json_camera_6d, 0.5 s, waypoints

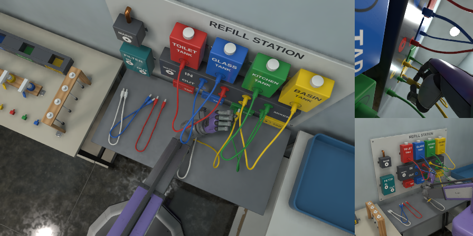R 222 0 1066, 97 1 -23, -21 -34 -92, 0, tips 17 36 105, 19 58 103, 7 32 70, -8 29 64, -17 31 56. Base. Camera 2017, -1 -25 -97
{"arm": {"position": [0.222, 0.000, 1.066], "rotation": [0.091, -0.940, 0.328, -0.211, -0.340, -0.916], "gripper": 0.000, "thumb": [0.017, 0.036, 0.105], "index": [0.019, 0.058, 0.103], "middle": [0.007, 0.032, 0.070], "ring": [-0.008, 0.029, 0.064], "little": [-0.017, 0.031, 0.056]}, "base": [0.000, 0.000, 0.000]}

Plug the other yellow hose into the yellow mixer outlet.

{"arm": {"position": [0.234, -0.016, 1.065], "rotation": [0.104, -0.934, 0.342, -0.289, -0.357, -0.888], "gripper": 0.000, "thumb": [0.022, 0.061, 0.084], "index": [0.025, 0.035, 0.082], "middle": [0.007, 0.032, 0.070], "ring": [-0.008, 0.029, 0.063], "little": [-0.016, 0.031, 0.057]}, "base": [0.000, 0.000, 0.000]}
